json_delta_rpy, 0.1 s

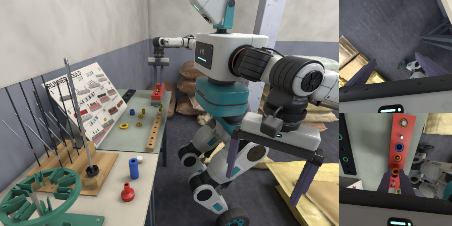R 300 -342 105, 6 20 -98, -96 27 0, 26. L 180 520 116, 0 0 -100, 71 -71 0, 128. Base. Camera 450 772 450, -18 -88 -44, -98 19 1

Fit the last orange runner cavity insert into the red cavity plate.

{"right": {"position": {"x": 0.0, "y": -0.1, "z": -2.0}, "grip": 0.00}}
